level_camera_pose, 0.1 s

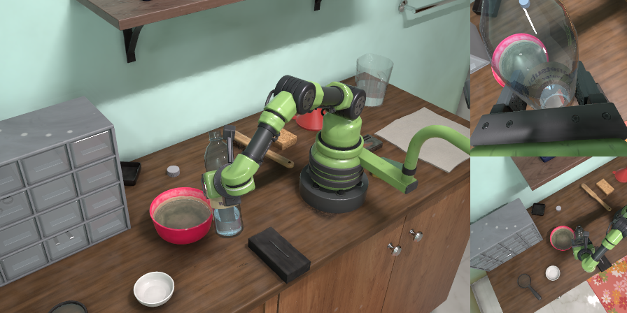R -29 687 863, -19 65 74, 96 -3 27, 63. Camera 865, 0 58 81, 100 0 0
R493672466481565574596497527063

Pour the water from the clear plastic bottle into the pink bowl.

R484676455478583552592500539053
